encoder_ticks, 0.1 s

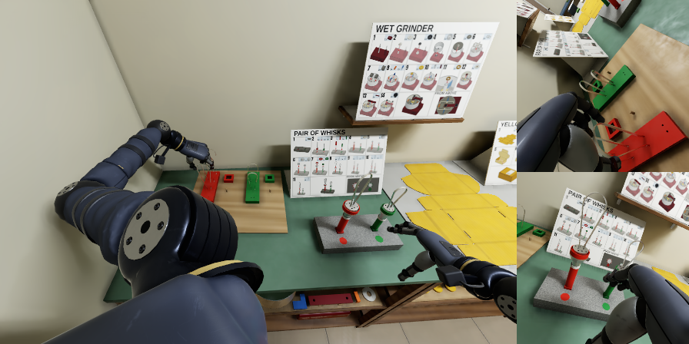R joints 61 21 -74 94 -117 43 -159, 522 111 189, -8 36 -93, 62 75 23, 96, tips 15 -12 123, 21 106 124, 4 106 125, -13 107 122, -28 104 102. L joints 120 131 -109 77 106 -72 -90, 186 720 156, 12 22 -97, -88 47 0, 35, tips 15 -11 125, 15 -79 126, 6 -44 69, -10 -40 61, -21 -40 55. Torso joints 741. Base. Head 61 42. Camera 90 74 680, 36 65 -67, 88 -48 0
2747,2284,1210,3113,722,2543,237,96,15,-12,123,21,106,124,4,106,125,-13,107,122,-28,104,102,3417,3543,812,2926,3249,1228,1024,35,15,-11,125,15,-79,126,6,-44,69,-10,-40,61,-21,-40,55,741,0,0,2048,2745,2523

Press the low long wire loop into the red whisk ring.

2747,2284,1210,3113,722,2543,237,96,15,-12,123,21,106,124,4,106,125,-13,107,122,-28,104,102,3400,3539,842,2936,3253,1214,1040,21,16,-24,124,16,-67,124,6,-44,67,-10,-40,59,-21,-40,54,741,0,0,2048,2745,2523
